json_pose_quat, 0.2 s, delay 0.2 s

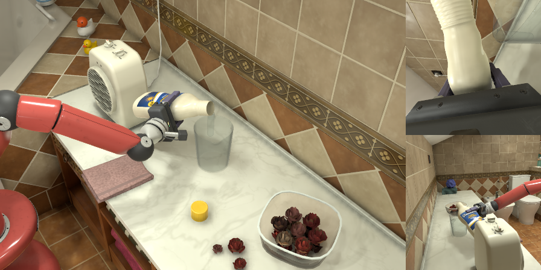R 700 -184 177, 89 45 -2, 12 -28 -95, 66. Camera 99 -1112 1004, 45 61 -65, 80 -60 0
{"arm": {"position": [0.700, -0.184, 0.177], "rotation": [0.532, -0.660, 0.275, -0.454], "gripper": 0.066}}

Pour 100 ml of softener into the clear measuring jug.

{"arm": {"position": [0.700, -0.183, 0.179], "rotation": [0.535, -0.658, 0.278, -0.452], "gripper": 0.056}}
